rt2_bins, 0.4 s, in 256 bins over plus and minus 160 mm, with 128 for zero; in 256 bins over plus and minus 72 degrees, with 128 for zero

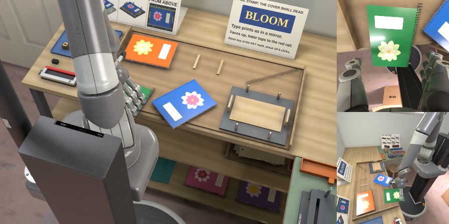R 371 148 93, 0 -3 -100, -14 -99 4, 152, tips 0 -97 174, 30 94 176, 0 93 176, -30 93 176. Base. Camera -464 -345 1303, 56 20 -81, 32 -95 -1

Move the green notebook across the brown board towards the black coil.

0 129 128 95 130 127 128 0 128 128 128 128 128 128 128 128 128 128 128 128 128 128 128
